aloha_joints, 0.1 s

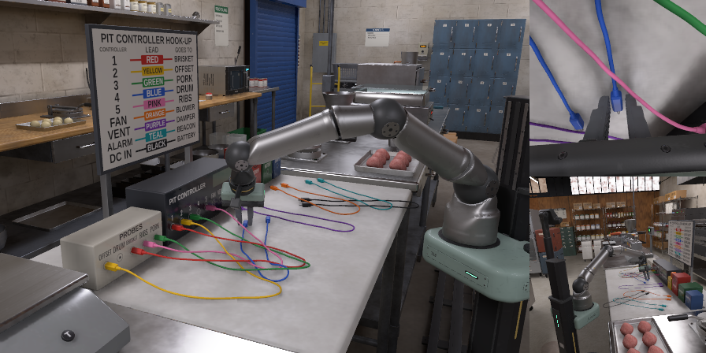R joints -3 54 -31 63 0 72 100, 644 -222 19, -19 -37 -91, 89 -46 0, 18. Torso joints 431. Camera 1083 930 478, -38 -89 -26, -92 39 1
[-0.060, 0.942, -0.544, 1.108, 0.005, 1.250, 1.744, 0.16, 0.431]

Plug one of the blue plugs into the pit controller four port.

[-0.061, 0.943, -0.544, 1.111, 0.006, 1.246, 1.745, 0.16, 0.431]
